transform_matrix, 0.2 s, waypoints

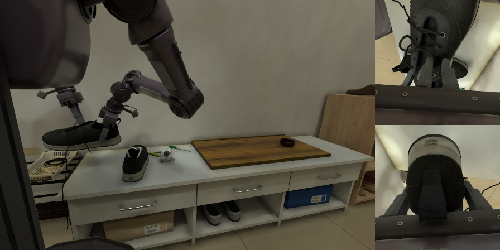R 489 -74 568, 24 42 -88, -97 0 -26, 81. L 505 15 625, -11 -32 -94, 99 0 -12, 14. Base. Camera -331 -235 808, 93 -25 -25, -25 -97 2
right matrix: 0.110 -0.965 0.236 0.489 -0.906 0.000 0.423 -0.074 -0.408 -0.261 -0.875 0.568; gripper: 0.081
left matrix: -0.034 0.993 -0.112 0.505 0.948 -0.004 -0.318 0.015 -0.317 -0.117 -0.941 0.625; gripper: 0.014
base: 0.000 0.000 0.000

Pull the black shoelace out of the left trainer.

right matrix: 0.111 -0.965 0.237 0.489 -0.903 0.002 0.430 -0.074 -0.415 -0.262 -0.871 0.569; gripper: 0.071
left matrix: -0.034 0.993 -0.112 0.504 0.948 -0.003 -0.318 0.014 -0.316 -0.117 -0.941 0.622; gripper: 0.011
